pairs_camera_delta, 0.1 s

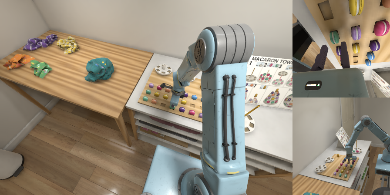R 176 18 772, 1 58 82, 34 -77 54, 36. Base. Camera 712, 0 -57 -82

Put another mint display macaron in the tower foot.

position x=-2 y=+8 z=+6 | base forward=+0 left=+0 turn_left=+0.0
